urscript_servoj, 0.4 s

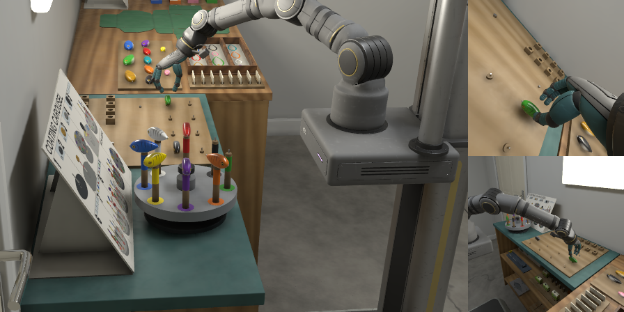R joints 65 67 26 53 11 42 -66, 494 -418 63, 0 0 -100, 100 1 0, 24, tips 12 21 104, 20 58 105, 6 57 105. Torso joints 582. Base. Camera 619 1561 785, -15 -89 -43, -99 14 5
servoj([1.1310, 1.1768, 0.4532, 0.9168, 0.1858, 0.7368, -1.1455])
rq_move(178)
set_thumb([0.012, 0.021, 0.104])
set_index([0.020, 0.058, 0.105])
set_middle([0.006, 0.057, 0.105])
set_torso([0.582])
set_base([0.000, 0.000, 0.0000])

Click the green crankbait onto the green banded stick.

servoj([1.1298, 1.2300, 0.4618, 0.8913, 0.1882, 0.7170, -1.1769])
rq_move(177)
set_thumb([0.013, 0.020, 0.104])
set_index([0.021, 0.058, 0.105])
set_middle([0.005, 0.057, 0.105])
